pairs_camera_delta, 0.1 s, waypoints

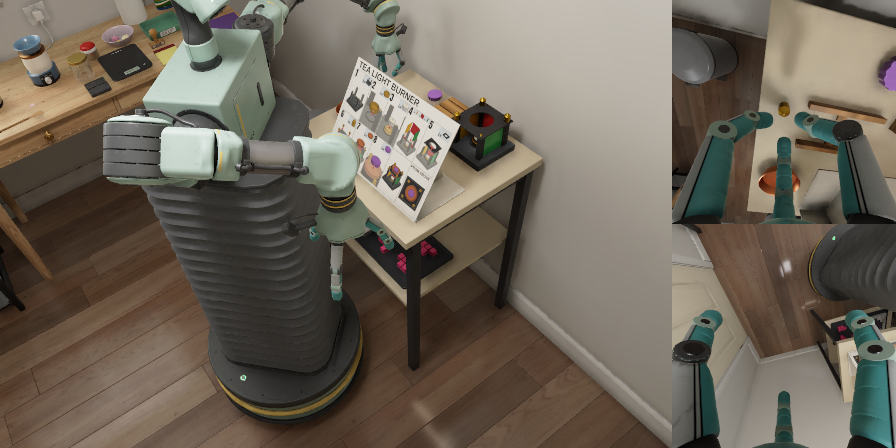R 19 59 1071, 10 65 75, 22 -75 62, 142, tips 0 -82 147, 71 41 147, -71 41 147. L 174 -514 1982, 10 66 75, 97 12 -23, 29, tips 0 23 147, 19 -12 147, -20 -11 147. Base. Camera 1235, -10 -65 -75

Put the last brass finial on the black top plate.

R: position x=+0 y=+0 z=+0 rotation rx=+0.0 ry=+0.1 rz=+0.0 | L: position x=+4 y=+30 z=+27 grip=+1 index index_x=+0 index_y=+0 index_z=+0 middle middle_x=+0 middle_y=+0 middle_z=+0 | base forward=+0 left=+0 turn_left=+0.0
